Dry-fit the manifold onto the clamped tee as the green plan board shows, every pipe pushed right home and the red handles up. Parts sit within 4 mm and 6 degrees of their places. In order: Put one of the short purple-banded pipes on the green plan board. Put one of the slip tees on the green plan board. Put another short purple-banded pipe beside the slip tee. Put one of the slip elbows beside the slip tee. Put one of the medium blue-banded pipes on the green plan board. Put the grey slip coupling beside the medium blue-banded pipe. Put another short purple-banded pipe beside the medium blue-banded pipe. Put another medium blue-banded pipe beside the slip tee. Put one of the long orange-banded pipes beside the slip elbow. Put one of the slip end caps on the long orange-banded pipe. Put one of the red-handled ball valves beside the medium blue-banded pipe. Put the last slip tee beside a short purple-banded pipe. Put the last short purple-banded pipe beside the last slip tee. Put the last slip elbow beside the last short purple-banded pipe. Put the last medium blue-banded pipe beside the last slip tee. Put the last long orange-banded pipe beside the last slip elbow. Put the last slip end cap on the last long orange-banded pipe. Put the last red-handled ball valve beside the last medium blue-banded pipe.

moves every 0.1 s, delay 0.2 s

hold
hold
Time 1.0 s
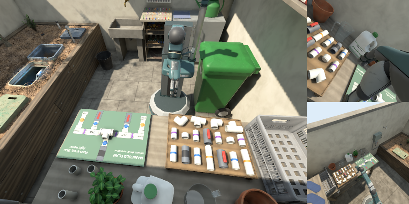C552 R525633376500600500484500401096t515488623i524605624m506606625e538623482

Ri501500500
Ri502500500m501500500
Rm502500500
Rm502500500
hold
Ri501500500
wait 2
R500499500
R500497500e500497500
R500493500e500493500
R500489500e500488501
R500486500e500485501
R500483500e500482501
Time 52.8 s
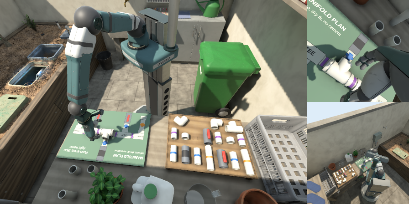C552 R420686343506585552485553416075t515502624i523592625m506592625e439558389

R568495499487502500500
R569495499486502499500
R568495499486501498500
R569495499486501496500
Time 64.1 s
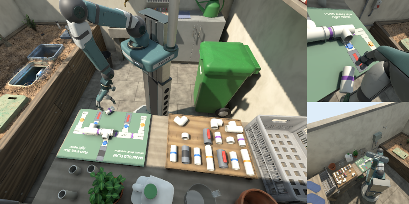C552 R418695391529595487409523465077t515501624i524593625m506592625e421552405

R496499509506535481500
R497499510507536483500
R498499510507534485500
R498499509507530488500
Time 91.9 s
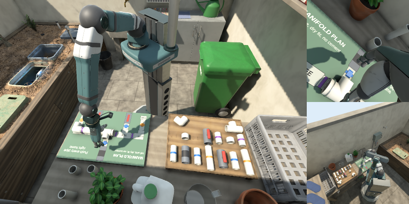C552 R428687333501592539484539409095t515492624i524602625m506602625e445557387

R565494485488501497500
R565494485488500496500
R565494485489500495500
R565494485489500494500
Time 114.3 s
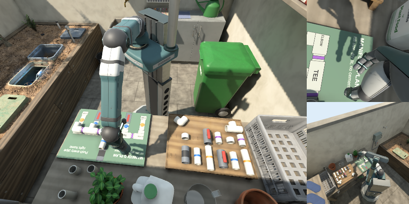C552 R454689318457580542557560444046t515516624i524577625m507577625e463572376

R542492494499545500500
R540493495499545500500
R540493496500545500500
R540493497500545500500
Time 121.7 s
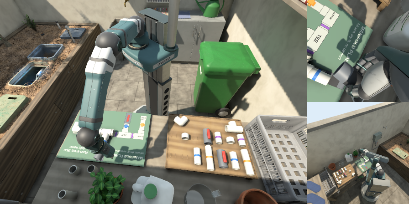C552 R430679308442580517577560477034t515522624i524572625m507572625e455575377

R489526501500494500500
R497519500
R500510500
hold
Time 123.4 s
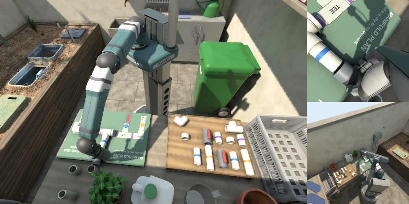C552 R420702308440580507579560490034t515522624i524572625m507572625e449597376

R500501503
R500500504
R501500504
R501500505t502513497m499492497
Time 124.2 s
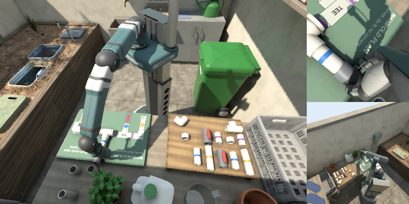C552 R420703310440580507579560490035t516522624i523572625m506571625e449594376

hold
hold
R501500503500499500500
R503499506500497500500
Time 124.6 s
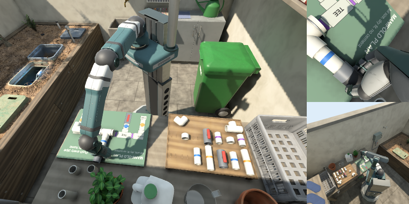C552 R420703311440580507579560490035t516522624i523572625m506571625e449593376

R503499508500497500500
R503499507500498500500
R502500505
R501500504
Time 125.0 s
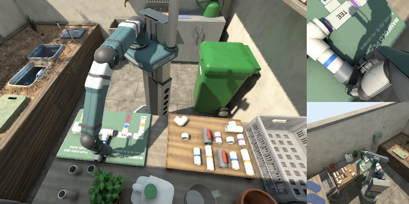C552 R421703314440580505580560493035t516522624i523572625m506571625e449590376

R500500503t500514497m500493498
R500500504
hold
hold
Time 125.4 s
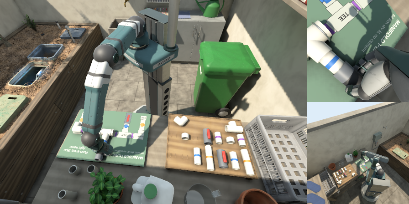C552 R422703315440580505580560493034t515522624i523572625m506571625e449588377

R500499502t501510498i500495499m500495498
R500499501t500503500i500498500m500498500
Rt500499500i500501500m500501500
R500499501t500497500i500503500m500503500
R501497501t500495500i500505500m500505500
R501496500t501494500i500506500m500506500
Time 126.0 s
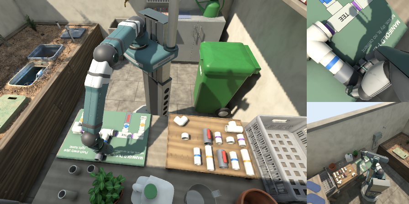C552 R422703315440580505580560493037t514521624i523573626m506573625e449587377

R503494500t501496500i500504500m500504500
R505492499
R507487497
R506484495m501500500
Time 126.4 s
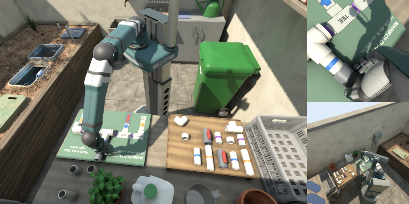C552 R422701315440580505580560493048t515515624i523579625m506578625e449586377

R504482493
R501483491
R500489493
R500496497
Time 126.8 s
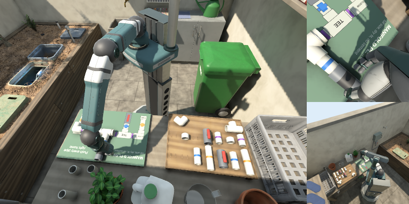C552 R425694313440580505580560493048t515515624i523579625m507579625e451582377

hold
hold
R500493502500503500500
R500486504500509500500
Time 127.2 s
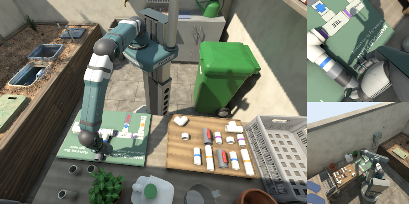C552 R425692311440580505580560493048t515515624i523579625m507579625e451581377

R500483506500521500500
R500485506500532500500
R499488506500539500500
R498489506500543500500
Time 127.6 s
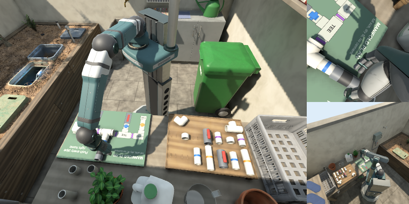C552 R425687314442580517576560477048t515515624i523579625m507579625e451577377

R498490506500545500500
R498491506500545500500
R497491507500544500500
R497492507500544500500
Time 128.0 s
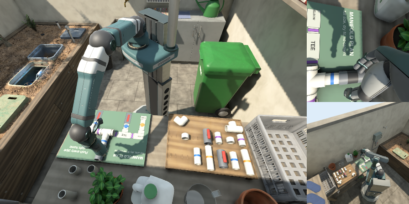C552 R425682317463580547549560437048t515515624i523579625m507579625e449574379

R497492508500545500500
R497492508500545500500
R497492509500544500500
R497491510500544500500
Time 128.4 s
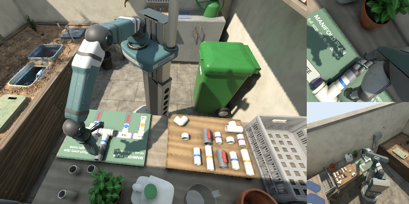C552 R425679321499580560501560420048t515515624i523579625m507579625e446570381

R497491511500545500500
R497491512500545500500
R498491514500545500500
R499490515500543500500
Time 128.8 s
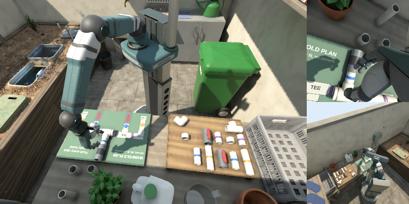C552 R425675324535580548453560435048t515515624i523579625m507579625e444563384

R500490514500538500500
R500491513500531500500
R500494508500519500500
hold
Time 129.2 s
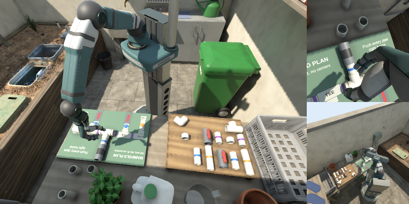C552 R426672329556580521425560472048t515515624i523579625m507579625e443554389

hold
hold
B497500502
B487500510
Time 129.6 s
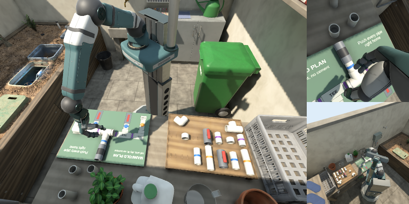C552 R426671330558580514422560480048t515515624i523579625m507579625e443551391

R500500501 B474499522
B460498540
R505498502 B449497554
B441496559
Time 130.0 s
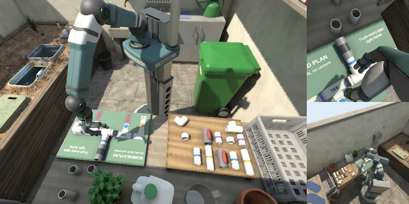C552 R432671334558580515423560479048t515515624i523579625m507579625e447551394

B437495561
R500499501 B436494560
B437494556
B442495550
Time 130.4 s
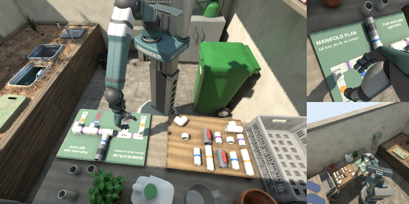C552 R471671345555580524427560468048t515515624i523579625m507579625e474551406

B451495540
R497501499 B462496530
B476497517
R496501498 B490497505
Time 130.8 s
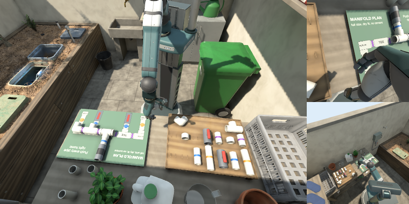C552 R506670361551580531432560458048t515515624i523579625m507579625e501551422

B502497506
B513497518
R501501499 B522498537
B530499556
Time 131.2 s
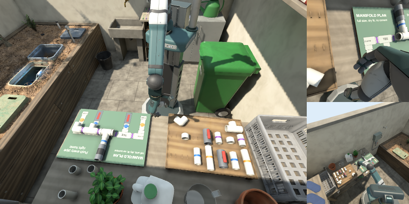C552 R510670363551580532433560456048t515515624i523579625m507579625e507551427

R502501499 B536500570
R501500499 B541501578
B544502585
R501500500 B546503588
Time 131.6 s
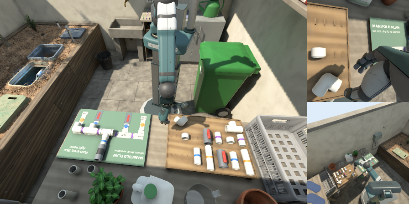C552 R525671351546580539439560448048t515515624i523579625m507579625e512551416

B546503587
B544503582
B540503575
B534502565
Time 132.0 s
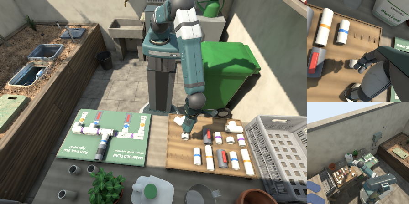C552 R553671339536580548452560436048t515515624i523579625m507579625e525551399

B526502551
R499499501 B518501537
R498499501 B509501520
hold
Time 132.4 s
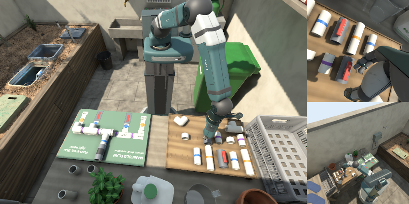C552 R574671334528580553463560429048t515515624i523579625m507579625e538551389

R498499500
hold
hold
hold
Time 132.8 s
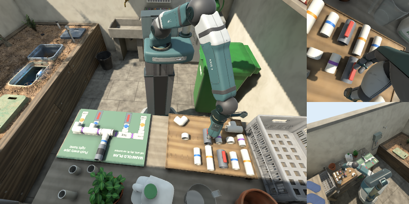C552 R577670335527580554465560428048t515515624i523579625m507579625e541551387

hold
hold
hold
hold
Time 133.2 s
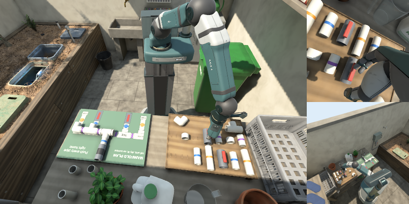C552 R576671334527580554465560428048t515515624i523579625m507579625e541551387

R503504500492498496500t500490500i501509500m500510500 B500500500
R506508500483496492500t500486500i501513500m500514500
R507510501475495489500t500488500
R507511501470494487500i500506500
R508511501467494486500
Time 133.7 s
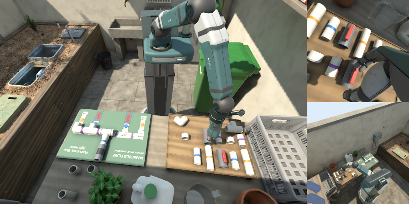C552 R577672334530584545470553421063t515508624i524586626m507586625e541548389

R508511501467494486500
R507511501473496489500
R506510501480497491500
R504506500488498495500
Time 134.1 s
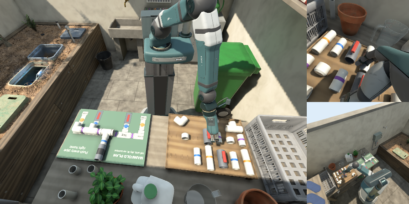C552 R581677333544589509485518403075t515502624i524592626m507592625e542547390

hold
hold
hold
R506510499500500499500
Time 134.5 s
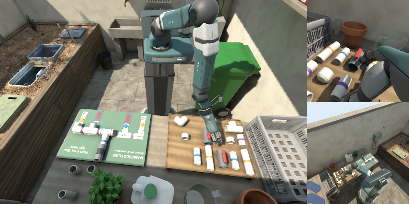C552 R583680332551586494489500401075t515502624i524592626m507592625e544552388

R511519499500500498500
R513524499500500497500
R511523499
R507520500500500498500
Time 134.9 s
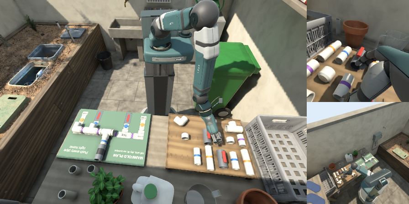C552 R585683332552585494489500401075t515502624i524592626m507592625e546556387

R504517500
R502512500
R501508500
R500505500
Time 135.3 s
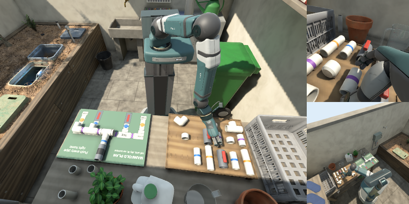C552 R589692332555584494489500401075t515502624i524592626m507592625e549565384

hold
hold
R500500500
hold
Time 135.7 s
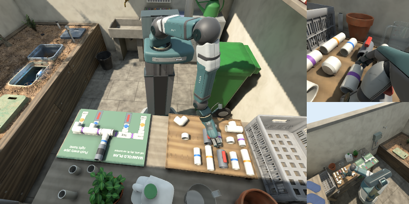C552 R589695332555583494489500401075t515502624i524592626m507592625e550567383

hold
Rt500506500i500496500m500495500
hold
Rt500506500m500495500
Rt500505500i500496500m500495500
Rt500505500i500496500m500495500
Rt500505500i500496500m500495500
